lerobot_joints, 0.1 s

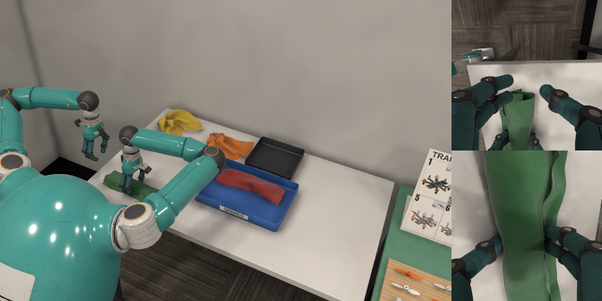R joints 120 44 -73 117 96 -90 -76, 388 -2 17, -2 0 -100, -100 7 2, 47, tips 0 -36 145, 12 28 147, -12 29 147. L joints 118 76 -63 126 -73 96 74, 416 171 91, 1 0 -100, 100 -9 1, 32, tips 0 25 146, 12 -24 147, -12 -24 147. Torso joints 319. Base. Camera -546 -745 1163, 71 29 -64, 42 -91 5
{"right_j1.pos": 120.4, "right_j2.pos": 43.7, "right_j3.pos": -73.0, "right_j4.pos": 116.8, "right_j5.pos": 96.5, "right_j6.pos": -90.4, "right_j7.pos": -76.3, "right_grip.pos": 38, "right_thumb_x.pos": 0.0, "right_thumb_y.pos": -36.3, "right_thumb_z.pos": 145.5, "right_index_x.pos": 11.5, "right_index_y.pos": 28.1, "right_index_z.pos": 146.8, "right_middle_x.pos": -11.5, "right_middle_y.pos": 28.5, "right_middle_z.pos": 146.8, "left_j1.pos": 118.1, "left_j2.pos": 76.2, "left_j3.pos": -63.0, "left_j4.pos": 125.6, "left_j5.pos": -73.3, "left_j6.pos": 96.2, "left_j7.pos": 73.5, "left_grip.pos": 25, "left_thumb_x.pos": 0.0, "left_thumb_y.pos": 24.7, "left_thumb_z.pos": 145.6, "left_index_x.pos": 11.5, "left_index_y.pos": -24.1, "left_index_z.pos": 146.5, "left_middle_x.pos": -11.5, "left_middle_y.pos": -24.1, "left_middle_z.pos": 146.7, "t1.pos": 318.7, "forward.pos": 0.0, "left.pos": 0.0, "turn_left.pos": 0.0}

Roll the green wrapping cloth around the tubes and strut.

{"right_j1.pos": 120.2, "right_j2.pos": 43.6, "right_j3.pos": -73.1, "right_j4.pos": 116.7, "right_j5.pos": 96.5, "right_j6.pos": -90.3, "right_j7.pos": -76.4, "right_grip.pos": 25, "right_thumb_x.pos": 0.0, "right_thumb_y.pos": -31.3, "right_thumb_z.pos": 145.4, "right_index_x.pos": 11.5, "right_index_y.pos": 22.7, "right_index_z.pos": 146.8, "right_middle_x.pos": -11.5, "right_middle_y.pos": 23.0, "right_middle_z.pos": 146.8, "left_j1.pos": 118.2, "left_j2.pos": 76.1, "left_j3.pos": -63.0, "left_j4.pos": 125.6, "left_j5.pos": -73.3, "left_j6.pos": 96.2, "left_j7.pos": 73.5, "left_grip.pos": 25, "left_thumb_x.pos": 0.0, "left_thumb_y.pos": 24.8, "left_thumb_z.pos": 145.5, "left_index_x.pos": 11.5, "left_index_y.pos": -24.2, "left_index_z.pos": 146.5, "left_middle_x.pos": -11.5, "left_middle_y.pos": -24.3, "left_middle_z.pos": 146.7, "t1.pos": 318.6, "forward.pos": 0.0, "left.pos": -0.2, "turn_left.pos": 0.0}
